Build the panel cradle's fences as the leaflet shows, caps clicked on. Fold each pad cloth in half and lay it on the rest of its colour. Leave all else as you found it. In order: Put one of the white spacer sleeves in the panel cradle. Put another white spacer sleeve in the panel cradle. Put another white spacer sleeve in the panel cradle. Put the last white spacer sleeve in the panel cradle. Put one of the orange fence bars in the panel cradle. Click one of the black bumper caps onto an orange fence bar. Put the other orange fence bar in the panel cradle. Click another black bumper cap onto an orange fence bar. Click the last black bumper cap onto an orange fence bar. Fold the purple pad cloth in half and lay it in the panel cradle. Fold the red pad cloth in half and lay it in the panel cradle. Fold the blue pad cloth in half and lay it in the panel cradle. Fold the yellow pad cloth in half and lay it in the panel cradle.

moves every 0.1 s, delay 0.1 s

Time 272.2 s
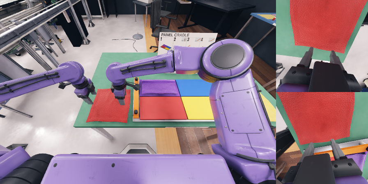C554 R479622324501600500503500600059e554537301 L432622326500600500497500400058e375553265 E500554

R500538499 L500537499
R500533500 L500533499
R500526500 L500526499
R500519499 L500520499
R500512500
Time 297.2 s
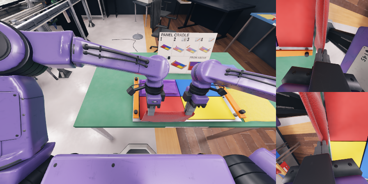C554 R563609297500594467500533594005e627548262 L516603294500595469499469405006e438526294 E500554

R500506511498500500500 L500509514
R500505510497500500500 L500509514497500501500
R500504510497500500500 L500508513497500500500
R500504509497500500500 L499507512496500500500
R500504509497500500500 L499506512496500500500
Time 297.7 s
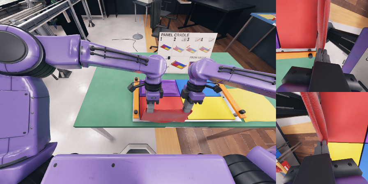C554 R563611301500593463500537593005e625547266 L516606300500594466500466406006e439529297 E500554

R500504509496500500500 L499506512496500500500
R500504509496500499500 L500506512496500500500
R500504510496500499500 L500507511496500500500
R500505510496500500500 L500507511496500500500
R500505510496500500500 L500507511496500500500
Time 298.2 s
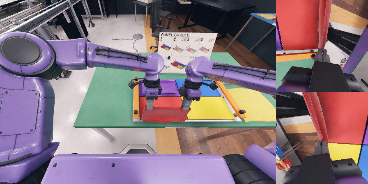C554 R563613305500591459500541591005e622545270 L516609304500592461500461408006e440533300 E500554

R500505509 L500507510496500500500
R500505509497500500500 L500507510496500500500
R500505509497500500500 L500508510496500500500
R500505509496500500500 L499508510496500500500
R500506509496500500500 L500508510496500500500
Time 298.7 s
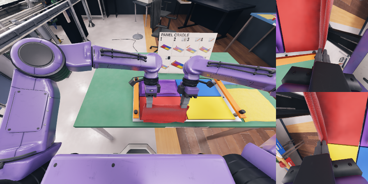C554 R563615308500590455500545590005e619545275 L516611308500590456500456410006e442537302 E500554

R500506509496500500500 L500509510496500500500
R500506508496500500500 L500509510496500500500
R500505508496500500500 L500509509496500500500
R500505508 L499508508
R500504507497500500500 L500507507497500500500
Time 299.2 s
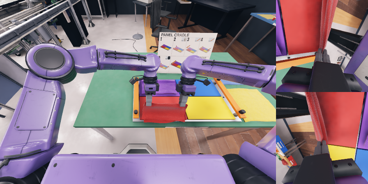C554 R563617312500587450500550587005e616545279 L516615312500587451500451413006e444542304 E500554

R500504505 L500506506
R500503504498500500500 L500504504498500500500
hold
hold
L499501500
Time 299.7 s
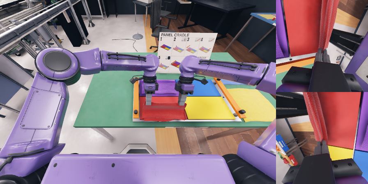C554 R563618314500585448500552585005e614545282 L516617314500586448499448414006e445544305 E500554

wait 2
L500500500
hold
R500500501 L500500501
R500501502499500500500 L500501502499500500500
R499502504498500500500 L499503504
R499503506 L499505506498500501500
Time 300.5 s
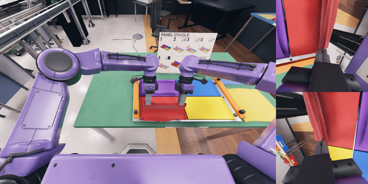C554 R563619315500585448500552585005e614545282 L516617315500585448499448415006e445545306 E500554

R498504508497500500500 L498506508497500501500
R498505509497500500500e492505511 L498507509
R498506510496500500500e492506512 L499508510497500500500
R499507511 L499508510497500500500
R499507510497500500500 L499508511497500500500
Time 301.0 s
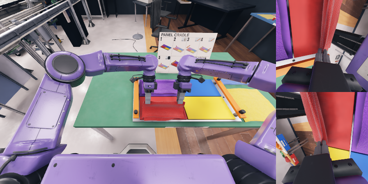C554 R563620318500583444500556583005e612546285 L516620318500584445500445416006e447548307 E500554

R499507510497500500500 L499509510497500500500
R499507510497500500500 L499509510497500500500
R499507510497500500500 L499509510497500500500
R500508510497500500500 L499509511497500500500
R500508510497500500500 L499509511497500500500
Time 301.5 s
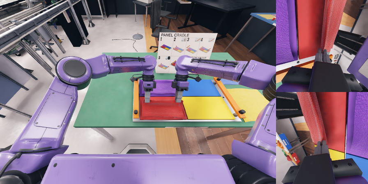C554 R563623322500581441500559581005e608548290 L515623322500581442500442419006e450553308 E500554

R500508510496500500500 L500509510497500500500
R500508510 L500509510497500500500
R500507509497500499500 L500508509497500500500
R500507508 L500507508
R500505506498500500500 L500506506498500500500
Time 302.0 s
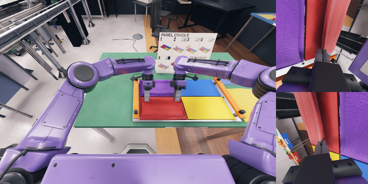C554 R563626326500579438500562579005e604550294 L515627326500579438500438421006e453558308 E500554

R500504504 L500504505
hold
L500501501
hold
hold
R500500500499500500517 L500500500500500500516
